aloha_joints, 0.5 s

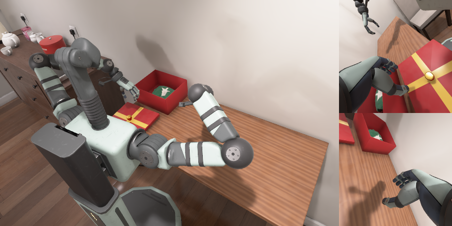R joints 162 76 63 135 79 -18 -46, 372 -271 190, 0 1 -100, 94 35 0, 49, tips 12 9 105, 18 70 105, 3 70 105, -11 70 102. L joints 162 47 28 126 20 -39 -85, 371 146 149, 1 0 -100, -9 100 0, 52, tips 13 -7 104, 18 -72 105, 3 -72 105, -11 -73 102. Torso joints 582. Base. Camera -293 -563 863, 60 42 -67, 49 -87 -11
[2.822, 0.820, 0.495, 2.205, 0.345, -0.687, -1.484, 0.65, 0.013, -0.007, 0.104, 0.018, -0.072, 0.105, 0.003, -0.072, 0.105, -0.011, -0.073, 0.102, 2.819, 1.320, 1.106, 2.357, 1.379, -0.321, -0.803, 0.60, 0.012, 0.009, 0.105, 0.018, 0.070, 0.105, 0.003, 0.070, 0.105, -0.011, 0.070, 0.102, 0.582, 0.000, 0.000, 0.000]

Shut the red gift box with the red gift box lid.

[2.829, 0.856, 0.435, 2.316, 0.347, -0.663, -1.623, 0.65, 0.013, -0.007, 0.104, 0.018, -0.072, 0.105, 0.003, -0.072, 0.105, -0.011, -0.073, 0.102, 2.819, 1.320, 1.105, 2.357, 1.379, -0.320, -0.803, 0.61, 0.013, 0.008, 0.105, 0.018, 0.070, 0.105, 0.003, 0.070, 0.105, -0.011, 0.070, 0.102, 0.582, 0.000, 0.000, 0.000]
